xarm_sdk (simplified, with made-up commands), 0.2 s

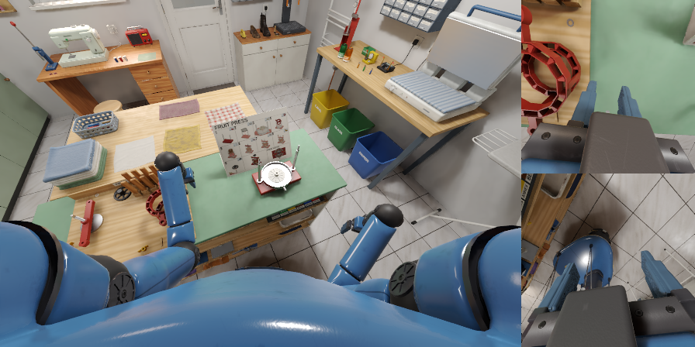R 300 -400 950, 0 0 -100, -34 -94 0, 94. L 498 337 1006, 15 5 -99, 28 -96 0, 35. Base. Camera 101 1 1704, 56 1 -83, 1 -100 0
right.set_servo_cartesian([300.0, -399.8, 949.9, -179.9, 0.2, -20.0])
right.set_gripper_position(850)
left.set_servo_cartesian([497.9, 336.6, 1005.6, -179.7, -8.8, 16.3])
left.set_gripper_position(314)
base.move(0.0, 0.0, 0.0)

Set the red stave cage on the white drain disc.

right.set_servo_cartesian([300.0, -399.7, 949.9, -180.0, 0.2, -20.0])
left.set_servo_cartesian([471.5, 382.2, 997.3, -179.4, -9.4, 18.7])
